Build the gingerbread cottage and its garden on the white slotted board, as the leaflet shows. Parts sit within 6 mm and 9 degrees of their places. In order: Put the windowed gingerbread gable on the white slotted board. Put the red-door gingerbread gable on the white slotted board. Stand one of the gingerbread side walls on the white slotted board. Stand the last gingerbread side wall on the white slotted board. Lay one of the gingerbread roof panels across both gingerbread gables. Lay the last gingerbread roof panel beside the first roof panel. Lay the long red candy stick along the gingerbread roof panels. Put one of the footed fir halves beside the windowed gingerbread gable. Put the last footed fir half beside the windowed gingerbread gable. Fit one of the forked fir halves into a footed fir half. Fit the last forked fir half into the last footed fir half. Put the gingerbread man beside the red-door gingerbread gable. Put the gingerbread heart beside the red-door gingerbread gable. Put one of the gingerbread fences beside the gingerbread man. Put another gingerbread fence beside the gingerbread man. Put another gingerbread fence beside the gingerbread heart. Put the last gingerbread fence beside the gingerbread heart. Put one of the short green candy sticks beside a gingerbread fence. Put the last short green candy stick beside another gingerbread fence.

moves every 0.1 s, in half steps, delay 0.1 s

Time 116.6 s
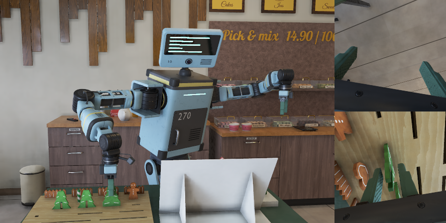C507 R444625558500600499513499401028e402535613 L666559695499600500548501588110e648529766

R500502500
R500500500501500499480
hold
hold
hold
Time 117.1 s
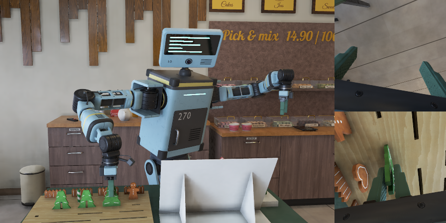C507 R444626558501600500513500401007e403535613 L666559695499600500548501588110e648529766

hold
hold
R500490500
R500476500
R500462500
R503452500
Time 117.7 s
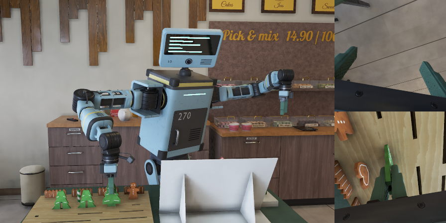C507 R444621558501600500513500401007e401534615 L666559695499600500548501588110e648529766

R522454506
R545462512
R570470519
R589478526500502500500
R597484529
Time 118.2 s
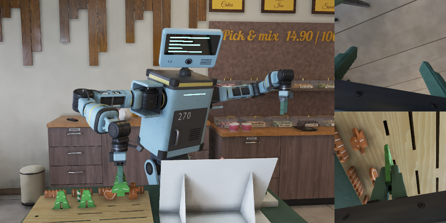C507 R459611562501600499512499401007e403533612 L666559695499600500548501588110e648529766

R598488528
R600492526500502500500
R601494528
R600498529
R600500529
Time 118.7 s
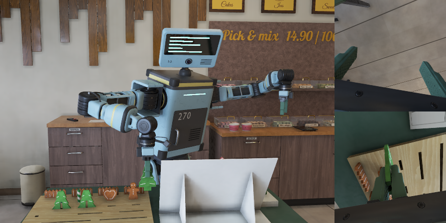C507 R486609570501600499511499401007e415536597 L666559695499600500548501588110e648529766

R598502528e569508439
R598502528501502499500
R598504525
R600510529
R598514528
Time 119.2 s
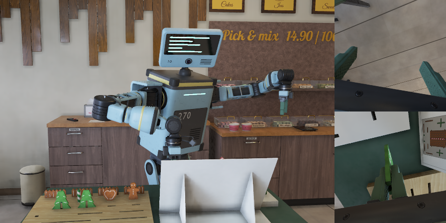C507 R514610578501600500510500401007e437539582 L666559695499600500548501588110e648529766

R594518526499502499500
R580524523
R565530518e570512483
R535532511
R514526503
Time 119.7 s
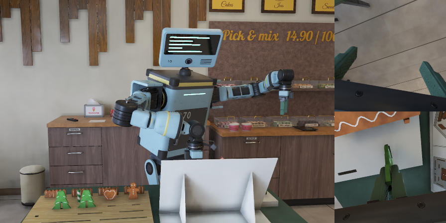C507 R533617584501600499509499400007e457543575 L666559695499600500548501588110e648529766

hold
R499504499
hold
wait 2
R500502500
R500506500
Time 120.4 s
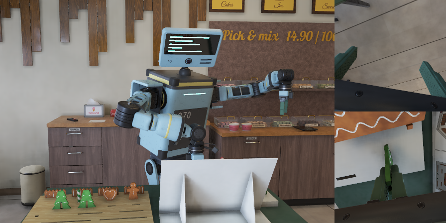C507 R533619584501600500509499400007e458545576 L666559695499600500548501588110e648529766

R500508500
R500510500
R500510500
R500512500
R500512500
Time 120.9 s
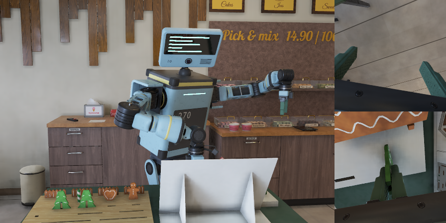C507 R533622584501600499509499400007e458546576 L666559695499600500548501588110e648529766

R500512500
R500510500
R500510500
R500510500500500500509
R500508500
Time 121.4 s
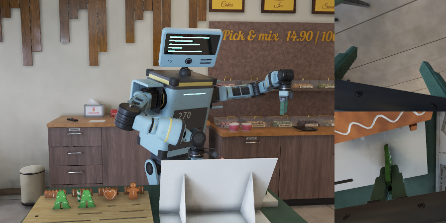C507 R533625584501600500509499400008e459547576 L666559695499600500548501588110e648529766

hold
hold
hold
hold
R500486500
R500470500
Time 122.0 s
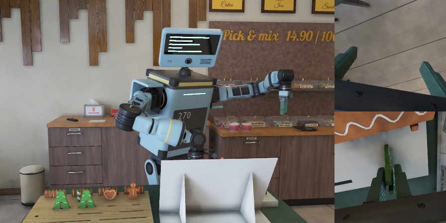C507 R533625584501600500509500400016e458547576 L666559695499600500548501588110e648529766

R500446500
R497428500
R486432497
R472448494
R442466486
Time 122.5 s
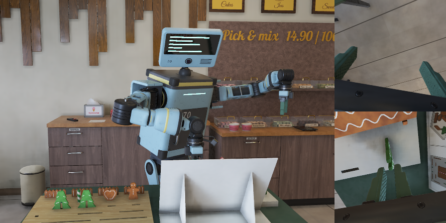C507 R530609583501600499509499400016e453541576 L666559695499600500548501588110e648529766

R416474478501498501512
R400482476
R396488475
R393494475
R393496475
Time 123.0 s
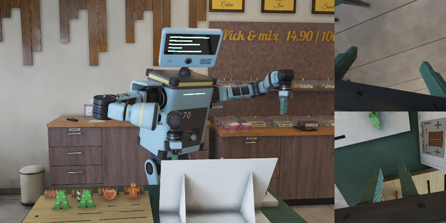C507 R503604576501600500510500400028e427537588 L666559695499600500548501588110e648529766

R395498473499498501500
R395498473
R393500475
R395502473e443498568
R395502473e449500568
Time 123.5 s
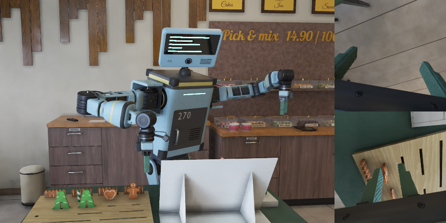C507 R474604569501600499511499401028e407535607 L666559695499600500548501588110e648529766

R395504473500498500500e459502564
R395506473
R393510475
R395504473
R393512475e482500536
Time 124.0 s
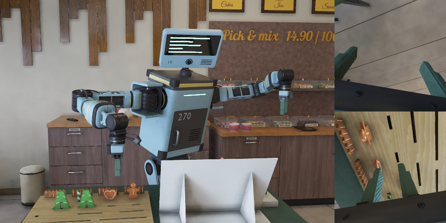C507 R444605561501600499512499401028e398533622 L666559695499600499548501588110e648529766

R395516473e488504525
R397518474500498500500e491502520
R404526478e497502508
R421528481e500502500
R449528487e502504496
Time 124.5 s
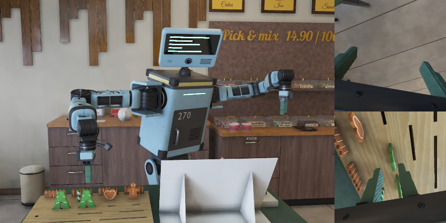C507 R418612555501600500513500401028e396534627 L666559695499600500548501588110e648529766

R478524494
R494516497
hold
hold
hold
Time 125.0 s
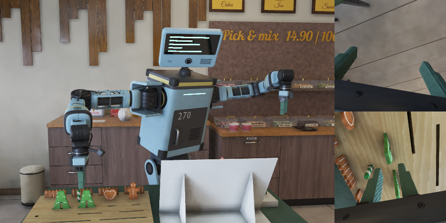C507 R415615554501600499513499401028e396535626 L666559695499600500548501588110e648529766

hold
R500510500
R500520500
R500536500
R500548500
R500548500
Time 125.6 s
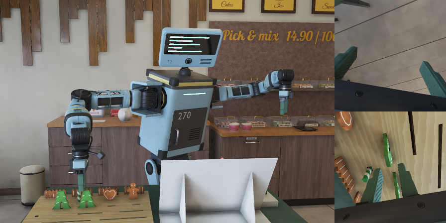C507 R415621554501600499513499401028e397535623 L666559695499600500548501588110e648529766

R500540500
R501526501
R500516500
Re502508496
R500502500
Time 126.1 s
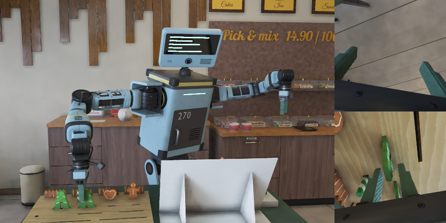C507 R415629554501600499513499401028e399536620 L666559695499600500548501588110e648529766

hold
R500500500500500500480
hold
hold
hold
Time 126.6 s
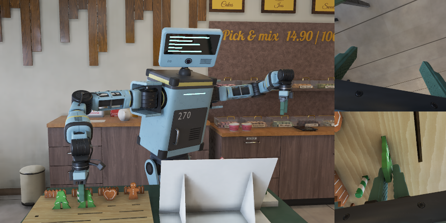C507 R415629554501600499513499401007e399536620 L666559695499600500548501588110e648529766

hold
hold
hold
R501500501
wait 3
R500488500
R500474500
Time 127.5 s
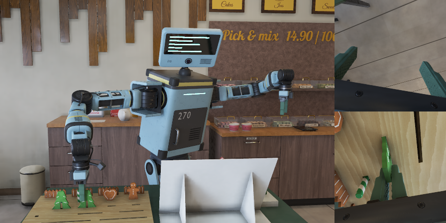C507 R415629554501600499513499401007e398536621 L666559695499600500548501588110e648529766

R500460500
R504450502
R520450503e492498518
R539454507501498501500
R565458510501492501500
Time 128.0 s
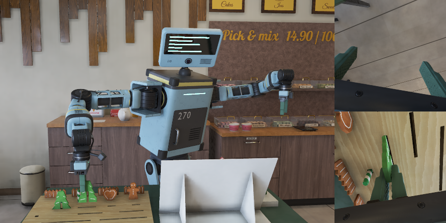C507 R418617555501600499513499401007e397535625 L666559695499600500548501588110e648529766

R585460513500488500500
R597464515500482500500e506500486
R601466517500478500500e510504476
R601468517500476500500e513504471
R599470516501474499500
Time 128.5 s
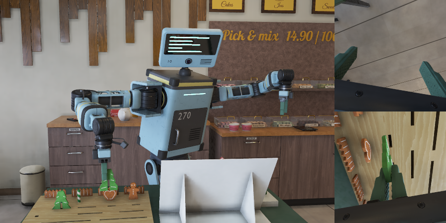C507 R442607559500600499528499404007e399534620 L666559695499600500548501588110e648529766

R600472515501474499500
R601472517501474499500
R603474518501474499500
R601476517500474500500
R601476517500474500500
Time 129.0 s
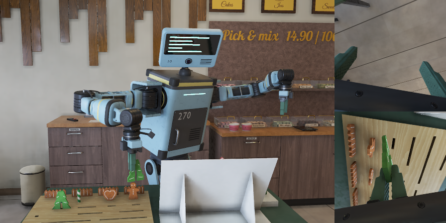C507 R470599564501600500551499414007e408535606 L666559695499600500548501588110e648529766

R603476518501474499500
R603478518501474499500
R601478517500474500500
R601480517500474500500e579494438
R603480515500474500500
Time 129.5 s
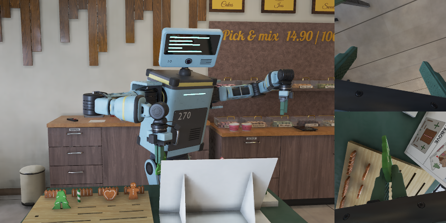C507 R499593569500600500571500429007e426535588 L666559695499600500548501588110e648529766

R603480515499474499500
R603484518501474499500
R601484517501474499500
R604484517500474500500
R601486517500474500500
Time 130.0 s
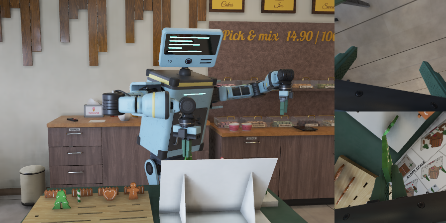C507 R527588574500600500586500449007e452533576 L666559695499600500548501588110e648529766

R603486518499474499500e601490481
R603490518499474499500e601488490
R604490517501474499500e603492495
R604492517501474499500e602496502
R604496517499474499500e603498510
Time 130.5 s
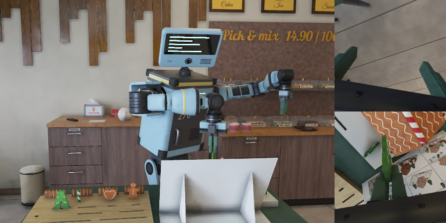C507 R556584579500600501596500472007e481531574 L666559695499600500548501588110e648529766

R604496517499474499500
R604502517499474499500
R604508517499474499500
R604512517500476500500
R601522517500478500500
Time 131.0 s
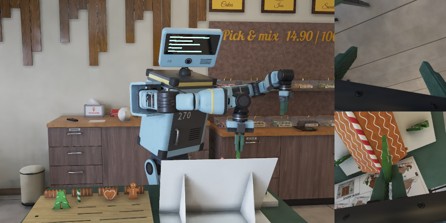C507 R585585584500600500600500497007e510532582 L666559695499600500548501588110e648529766

R594534515499482499500
R575550512499488499500
R551560507499494499500
R525552501
R507536499
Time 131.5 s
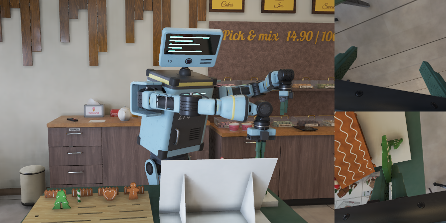C507 R605596588500600501600500509007e528539594 L666559695499600500548501588110e648529766

R500518497
hold
hold
hold
R499510501
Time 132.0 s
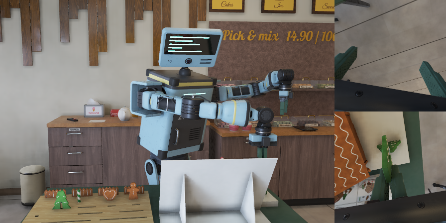C507 R606600587500600500600500509007e528540594 L666559695499600500548501588110e648529766

R499522501
R500538500
R500546500
R500542500
R500532500
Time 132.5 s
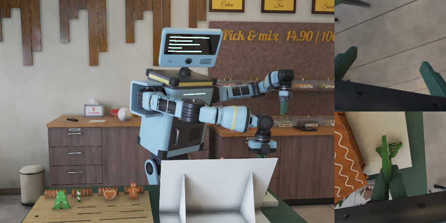C507 R605609588500600500600500509007e529545595 L666559695499600500548501588110e648529766

R500516500
hold
R500500500
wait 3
R500502500
R500504500
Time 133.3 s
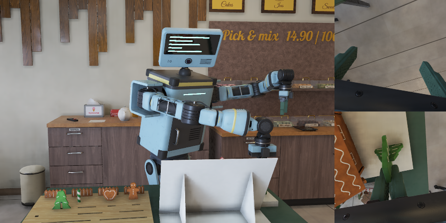C507 R605612588500600500600500509007e529546595 L666559695499600500548501588110e648529766

R500506500
R500508500
R500510500
R500510500
R500510500
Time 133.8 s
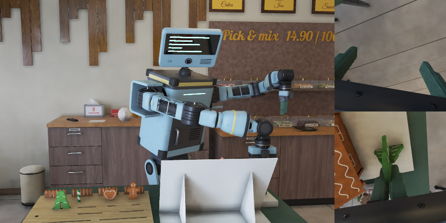C507 R605614588500600500600500509007e529547595 L666559695499600500548501588110e648529766

R500510500
R500512500
R500512500
R500512500
R500510500
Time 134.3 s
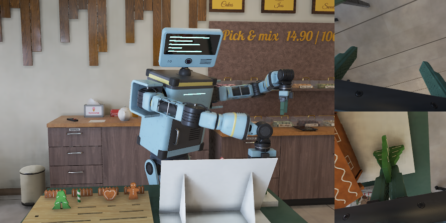C507 R605617587500600500600500509007e529549596 L666559695499600500548501588110e648529766

R500510500
R500510500
R500512500
R500512500
R500510500
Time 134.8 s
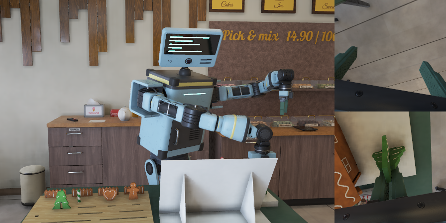C507 R605620587500600500600500509007e530551597 L666559695499600500548501588110e648529766

R500510500
R500512500
R500512500
R500512500
R500512500
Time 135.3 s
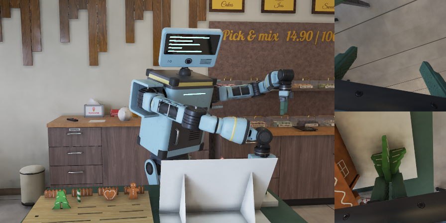C507 R605624588500600500600500509007e530552598 L666559695499600500548501588110e648529766

R500508500500500500509
hold
hold
hold
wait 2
R500488500
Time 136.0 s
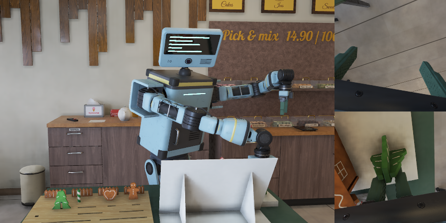C507 R605625588500600500600500509016e530553598 L666559695499600500548501588110e648529766

R500470500
R501442499
R496422498
R479416495500502500500
R455422493500504500512
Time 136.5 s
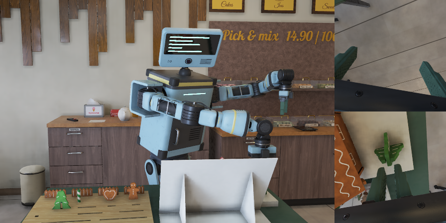C507 R604608587501600500600499508016e526544593 L666559695499600500548501588110e648529766

R428436488500508500500
R410452484503514500500
R400466482503520500500
R396474483501522501500
R391482485501524501500e396482464
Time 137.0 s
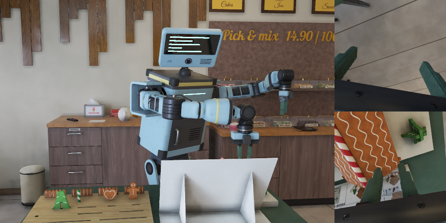C507 R580595583501600500600499494028e501537578 L666559695499600500548501588110e648529766

R391488485501524501500
R393492483501524501500
R392494482501524501500
R392496482501524501500
R392498482501526501500
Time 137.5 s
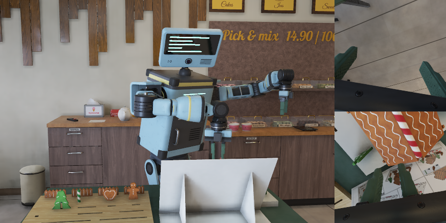C507 R550593578501600500596499472028e472535573 L666559695499600500548501588110e648529766

R392500482500524500500
R393500483499524501500
R393502483500524503500
R393504483501524501500
R393504483501524501500
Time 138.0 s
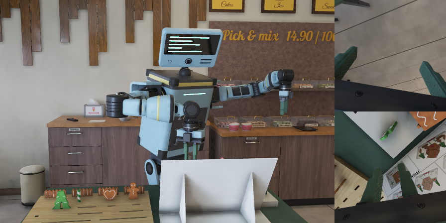C507 R520593573501600500587499450028e442536580 L666559695499600500548501588110e648529766

R393504483500524500500
R394506482500524500500
R394508482501524501500
R393508483501524501500
R393508483500524500500
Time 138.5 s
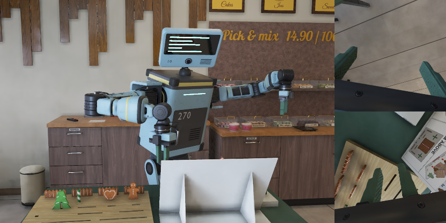C507 R491595568501600500573499432028e417535595 L666559695499600500548501588110e648529766

R392510482499524501500
R394510482499522501500e448500564
R396510483501524501500e453504564
R394512482500524500500e459500561
R394512482500524500500e465500559
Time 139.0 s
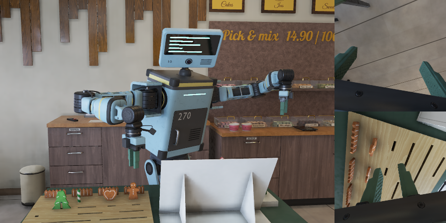C507 R461598563501600500556499417028e402535614 L666559695499600500548501588110e648529766

R393512483500524500500e469498557
R393518486501524501500e479500545
R396512481499524501500e482500539
R394516482499524501500e487500532
R396520483499524501500e489500527
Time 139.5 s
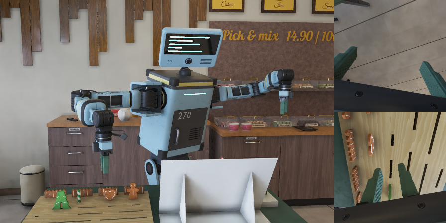C507 R431602558501600500535499406028e396535626 L666559695499600500548501588110e648529766

R396520483500524500500e492502521
R394518482500522500500e495502513
R393522483500520503500e498504504
R399524483499516501500e502506496
R408530485500510500500e505508487
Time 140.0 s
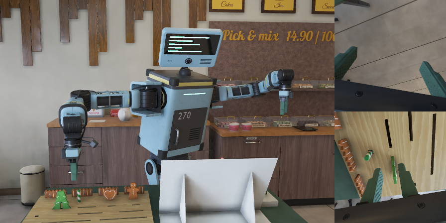C507 R403608553501600500516500401028e395536629 L666559695499600500548501588110e648529766

R420532485500506500500e508510482
R449528490499504501500
R477524497
R493512498
hold
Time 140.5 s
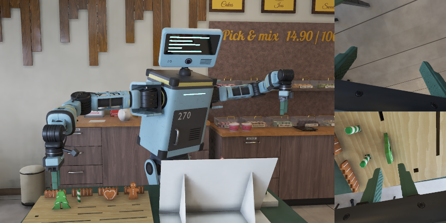C507 R390615551500600500512500401028e397537625 L666559695499600500548501588110e648529766

hold
R501510499
R501522499
R500536500
R499548499
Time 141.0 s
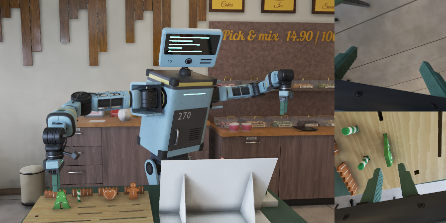C507 R390620551500600500512500401028e397538624 L666559695499600500548501588110e648529766

R499548499
R500540500
R501526501
R500516500
hold
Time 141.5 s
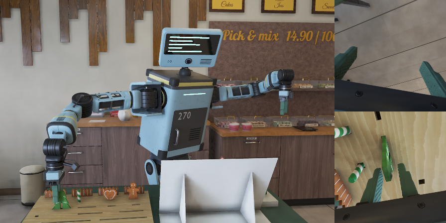C507 R390629550500600499512499401028e399539620 L666559695499600500548501588110e648529766

hold
R500500500
R500500500500500500480
hold
hold
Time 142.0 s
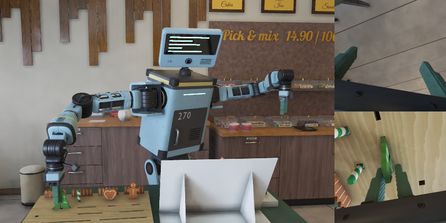C507 R390629550500600499512499401007e399539620 L666559695499600500548501588110e648529766

hold
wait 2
R500490500e496506510
R500476500
R501460499
R506450500500498500500
